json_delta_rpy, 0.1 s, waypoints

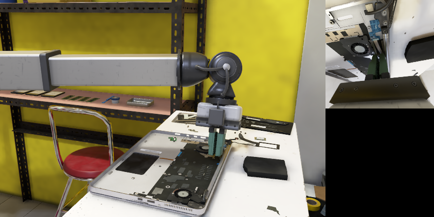R 438 939 28, 21 -18 -96, 64 77 0, 5. Camera 1028 590 324, -90 33 -28, 35 94 1

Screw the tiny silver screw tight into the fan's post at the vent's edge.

{"arm": {"position": {"x": -2.0, "y": -0.4, "z": 0.4}, "rotation": {"roll": 0.6, "pitch": 0.3, "yaw": -8.0}, "grip": 0.02}}
